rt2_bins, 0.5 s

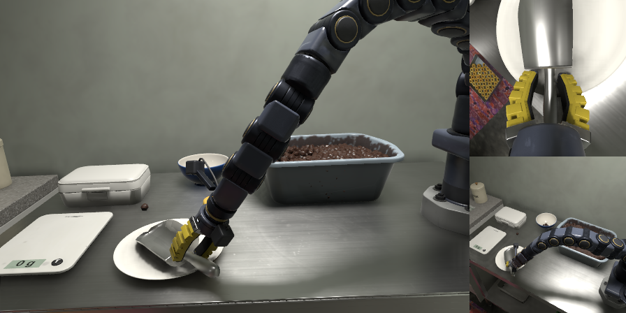R 560 143 42, 52 -22 -83, -77 -54 -34, 28. Camera 481 594 330, 0 -96 -28, -100 1 -4

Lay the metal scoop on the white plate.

0 121 125 161 125 128 134 180
